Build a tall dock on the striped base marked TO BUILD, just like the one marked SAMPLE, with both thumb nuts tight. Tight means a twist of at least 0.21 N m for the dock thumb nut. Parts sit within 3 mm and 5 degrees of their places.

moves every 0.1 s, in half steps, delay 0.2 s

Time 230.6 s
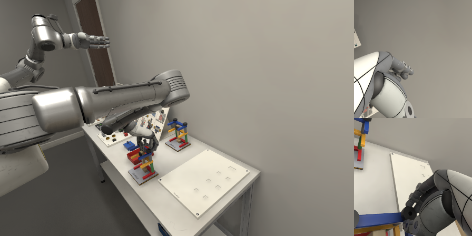C525 R450630440500600499600500506021t515531634i526569636m507568635r489546561e488542393 L409499487599511511512488401104t509510633i525388635m507387635r489387631e297528495

R500498500501482499500
R499498499501466501500t500499500i500501500m500501500
R500498497501436501500i500501500m500501500e524474470
R500498497500408500500t500497500i500503500m500503500
R500498494500396500500t499494500i500507500m500507500r500499503e542464435
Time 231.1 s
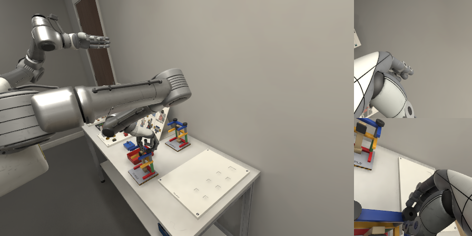C525 R450630441500600500597500525025t515529634i526571636m507570635r489546561e490541392 L409499487599511511512488401104t509510633i525388635m506387635r489387631e297528495

R501498493501394501500i500506500r500499506
R501500493500394503500t500498500m500504500r500499506e543460420
R503502494500394503500i500500499r500499506
R503498497500394503500r500498505e526464432
R503498497500394503500e517462451
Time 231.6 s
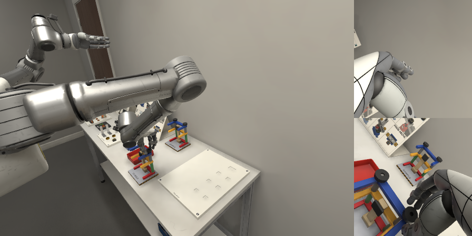C525 R449630441501600499537500593037t514524634i526578636m507577635r489545567e499531376 L409499487599511511512488401104t509510633i525388635m506387635r489387631e297528495

R503496497500394503500
R503496497500394503500
R500498497499394504500
R500498500499394504500
R501498501497394503500e476500556
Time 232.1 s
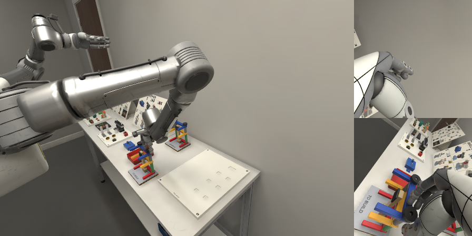C525 R450630440502600501444501583037t514525634i526577635m507577635r489543571e502522367 L409499487599511511512488401104t509510633i525388635m507387635r489387631e297528495

R500498500499394501500
R499498501497396500500
R497498500497396500500e459526579
R497498500497394500500
R497498500497394500500
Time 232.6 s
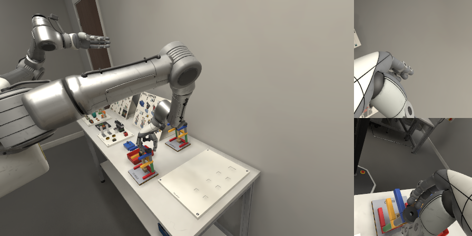C525 R450630441500600501400500501037t514525634i526577635m507577635r489543571e496522381 L409499487599511511512488401104t509510633i525388635m507387635r489387631e297528495

R497498500497394497500e442528580
R497498500497396497500
R497498500499396499500
R497498500499404499500
R497498500499440499500
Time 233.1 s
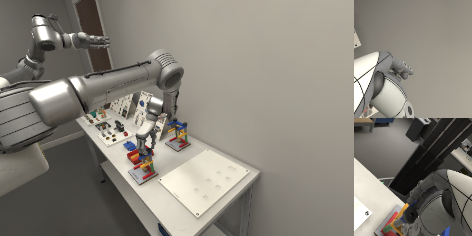C525 R450630441500600501442500418037t514525634i526577635m507577635r489543571e484527399 L409499487599511511512488401104t509510633i525388635m507387635r489387631e297528495

hold
hold
hold
hold
hold
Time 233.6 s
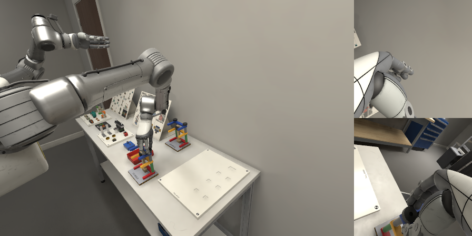C525 R450630441500600500475500403037t514525634i526577635m507577635r489543571e476526406 L409499487599511511512488401104t509510633i525388635m507387635r489387631e297528495

R498498496
hold
hold
R501500496t500501500i500501500
Rt501505500i500497500m500496500
Rt501506500i500496500m500495500
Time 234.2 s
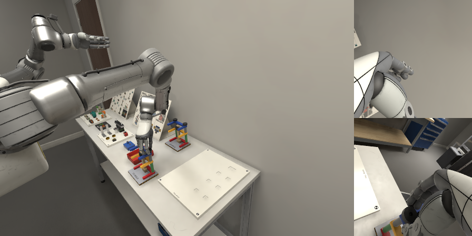C525 R450630441500600500475500403037t514525634i526577635m507577635r489543571e476526406 L409499487599510511512488401104t509510633i525388635m507387635r489387631e297528495

Rt501505500m500495500
Rt501505500i500496500m500495500
Rt500500499i500496500m500495500
R498498496i500496500m500495500
Ri500496501m500501500
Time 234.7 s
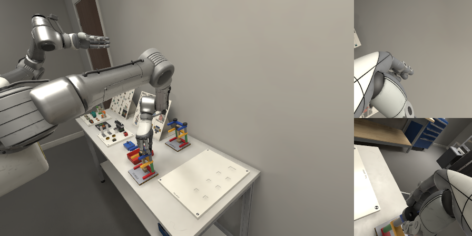C525 R450630441500600500475500403027t515530635i526573635m507571635r489543571e476526406 L409499487599511511512488401104t509510633i525388635m507387635r489387631e297528495

R500498497i500496500
R500498497501528499500t500499500i500495500m500501499
R500498497501572499500t500502500i499498499m500498499
R501498499500604500500t500506499i499496499m500496499r500500498
R503498497501614501500i499497499r500500497e564510429
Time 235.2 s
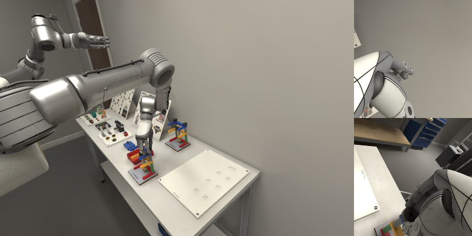C525 R450630441500600500468500405025t515528634i526568636m507571635r489543571e477526405 L409499487599510511512488401104t509510633i525388635m507387635r489387631e297528495

R503498497501614501500t500505499i499496499r500500497
R501498496501614501500t500505499i499495499m500496499r500500497
R500498497503614503500t500506499m500495499r500500497
R501498496504614501500t500508498i499494498m500495498r500500497
R503498497503614500500t500509498m500495498r500501497
